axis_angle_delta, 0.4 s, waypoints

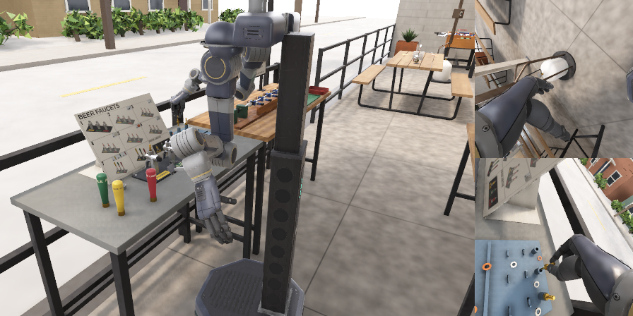R 549 -414 103, 1 0 -100, 79 61 1, 0, tips 15 40 124, 16 57 125, 7 44 64, -10 41 57, -21 41 52. L -28 461 139, -59 -43 -69, 5 -87 49, 96, tips 15 12 123, 21 -106 124, 4 -106 125, -13 -107 122, -28 -104 102. Base. Camera -269 1202 682, 26 -87 -42, -96 -30 3

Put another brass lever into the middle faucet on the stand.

right position: -2.8 7.4 3.0; rotation: 0.34 0.88 0.32 0.2; gripper: 0.1; thumb: 0.1 0.9 -0.3; index: 0.1 -0.8 -0.3; middle: 0.0 0.0 -0.1; ring: -0.1 0.2 -0.2; little: 0.0 0.1 -0.1
left position: 0.0 0.0 0.0
base: 0.0 0.0 0.0
